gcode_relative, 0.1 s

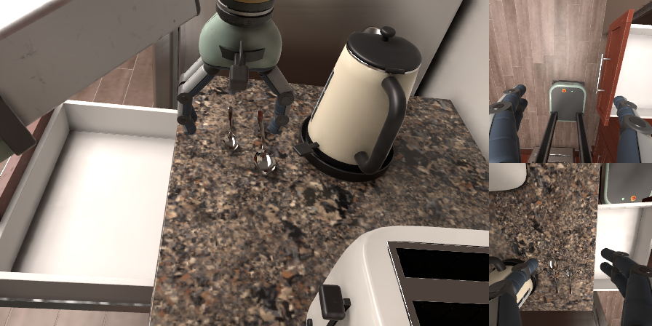R 432 -564 1089, 1 -3 -100, -1 100 -3, 94, tips 0 -58 146, 12 53 147, -12 53 147. L 555 -15 1101, 0 0 -100, 0 -100 0, 126, tips 0 75 145, 12 -74 147, -12 -74 147. Camera 15 -528 1435, 70 -10 -71, -2 -99 13

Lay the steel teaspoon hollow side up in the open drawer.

T1 G91 G1 X20.0 Y-0.8 Z-8.9 A-0.8 B-0.4 C0.2 S78.1
T1 M100 (thumb) 0.0 2.2 0.1
T1 M100 (index) 0.0 -3.5 -3.0
T1 M100 (middle) 0.0 -3.5 -3.0
